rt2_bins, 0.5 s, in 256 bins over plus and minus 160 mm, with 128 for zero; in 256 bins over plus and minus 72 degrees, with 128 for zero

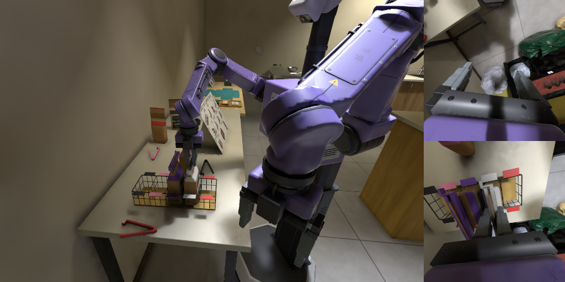R 494 -18 1014, -2 3 -100, -93 36 3, 16. L 441 420 1137, 0 0 -100, -51 86 0, 94. Base. Camera 610 603 1440, -27 -84 -47, -96 29 2

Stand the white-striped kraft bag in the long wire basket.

0 127 128 136 130 129 128 255 128 128 128 128 128 128 0 128 128 128
